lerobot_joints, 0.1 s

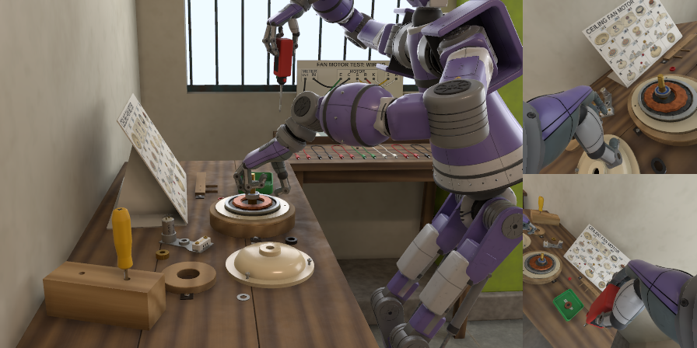R joints 127 87 -69 127 -85 85 -151, 388 -297 392, 1 0 -100, 97 24 1, 36, tips 17 13 124, 24 63 126, 7 66 124, -10 43 55. L joints 82 66 -74 120 49 -54 50, 482 200 124, -1 -9 -100, -97 23 -1, 33, tips 16 -14 110, 15 -80 111, 6 -43 74, -10 -40 65. Torso joints 457. Base. Camera 574 1307 509, -8 -95 -29, -100 8 1
{"right_j1.pos": 127.4, "right_j2.pos": 86.5, "right_j3.pos": -68.7, "right_j4.pos": 127.3, "right_j5.pos": -85.0, "right_j6.pos": 84.8, "right_j7.pos": -151.1, "right_grip.pos": 38, "right_thumb_x.pos": 17.3, "right_thumb_y.pos": 13.2, "right_thumb_z.pos": 124.5, "right_index_x.pos": 23.7, "right_index_y.pos": 63.2, "right_index_z.pos": 125.9, "right_middle_x.pos": 7.0, "right_middle_y.pos": 65.6, "right_middle_z.pos": 123.9, "right_ring_x.pos": -10.2, "right_ring_y.pos": 42.9, "right_ring_z.pos": 55.3, "left_j1.pos": 81.8, "left_j2.pos": 66.1, "left_j3.pos": -74.4, "left_j4.pos": 119.8, "left_j5.pos": 48.6, "left_j6.pos": -54.2, "left_j7.pos": 50.1, "left_grip.pos": 34, "left_thumb_x.pos": 15.8, "left_thumb_y.pos": -14.0, "left_thumb_z.pos": 110.1, "left_index_x.pos": 15.4, "left_index_y.pos": -80.3, "left_index_z.pos": 111.3, "left_middle_x.pos": 6.1, "left_middle_y.pos": -43.5, "left_middle_z.pos": 74.3, "left_ring_x.pos": -9.8, "left_ring_y.pos": -40.4, "left_ring_z.pos": 65.5, "t1.pos": 456.8, "forward.pos": 0.0, "left.pos": 0.0, "turn_left.pos": 0.0}

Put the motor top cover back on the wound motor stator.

{"right_j1.pos": 127.6, "right_j2.pos": 86.3, "right_j3.pos": -68.6, "right_j4.pos": 127.2, "right_j5.pos": -84.9, "right_j6.pos": 85.1, "right_j7.pos": -151.1, "right_grip.pos": 22, "right_thumb_x.pos": 21.4, "right_thumb_y.pos": 57.2, "right_thumb_z.pos": 110.4, "right_index_x.pos": 20.2, "right_index_y.pos": 41.0, "right_index_z.pos": 116.9, "right_middle_x.pos": 4.8, "right_middle_y.pos": 47.3, "right_middle_z.pos": 114.7, "right_ring_x.pos": -10.2, "right_ring_y.pos": 42.9, "right_ring_z.pos": 55.4, "left_j1.pos": 80.8, "left_j2.pos": 74.0, "left_j3.pos": -74.6, "left_j4.pos": 113.8, "left_j5.pos": 64.2, "left_j6.pos": -43.0, "left_j7.pos": 31.0, "left_grip.pos": 34, "left_thumb_x.pos": 15.4, "left_thumb_y.pos": -15.0, "left_thumb_z.pos": 109.9, "left_index_x.pos": 15.5, "left_index_y.pos": -78.2, "left_index_z.pos": 109.6, "left_middle_x.pos": 6.1, "left_middle_y.pos": -44.0, "left_middle_z.pos": 73.8, "left_ring_x.pos": -9.9, "left_ring_y.pos": -40.7, "left_ring_z.pos": 65.5, "t1.pos": 456.9, "forward.pos": 0.1, "left.pos": 0.2, "turn_left.pos": 0.0}
